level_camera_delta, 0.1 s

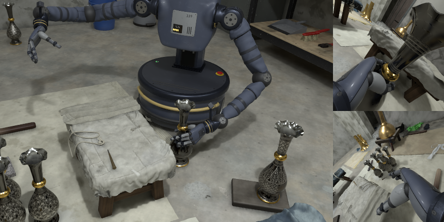R -497 566 1350, 69 54 -49, -68 24 -69, 96, tips 15 -12 123, 21 106 124, 4 106 125, -13 107 122, -28 104 102. L 97 888 1228, -92 31 25, 26 0 97, 39, tips 15 -25 124, 21 -102 125, 4 -56 127, -12 -77 122, -28 -90 109. Camera 1056, 3 53 85, 100 -6 0

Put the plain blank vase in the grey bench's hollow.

R500500500500500500500t500500500i500500500r500500500 L500500500500500500495t500497499i500500500m500505499r500501500l500500500
